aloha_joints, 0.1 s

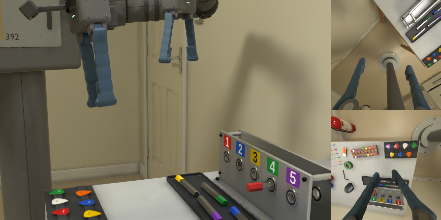R joints 85 26 -75 93 118 -120 30, 587 -86 219, 18 3 -98, -95 26 -17, 38. L joints 95 62 -77 124 -125 129 -148, 409 272 271, 0 0 -100, 24 -97 0, 124. Camera 1130 -425 313, -73 66 -18, 67 74 0
[1.661, 1.073, -1.352, 2.163, -2.173, 2.249, -2.586, 1.00, 1.477, 0.459, -1.308, 1.627, 2.055, -2.091, 0.520, 0.31]

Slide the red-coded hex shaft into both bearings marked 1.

[1.660, 1.074, -1.352, 2.162, -2.172, 2.248, -2.586, 1.00, 1.389, 0.394, -1.233, 1.602, 1.896, -2.085, 0.115, 0.31]
